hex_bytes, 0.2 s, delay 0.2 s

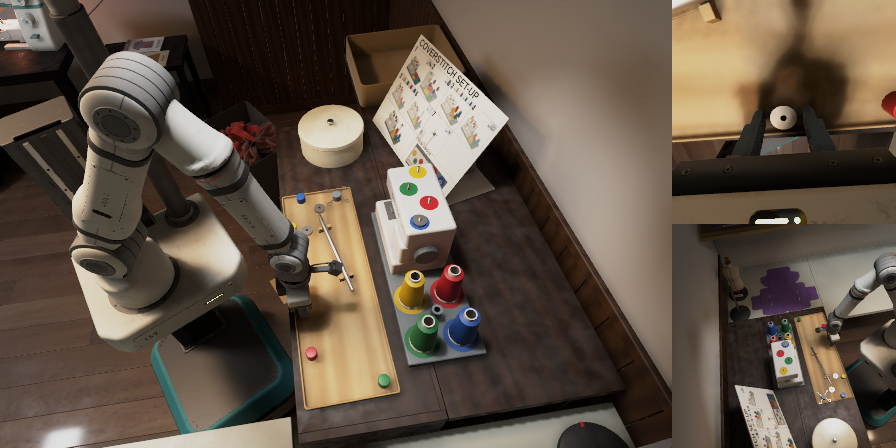R -124 873 429, 0 100 0, 16 0 -99, 42. Base. Camera 1762, -4 80 60, 100 5 0

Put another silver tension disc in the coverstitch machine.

800800804800800800A9F800800800
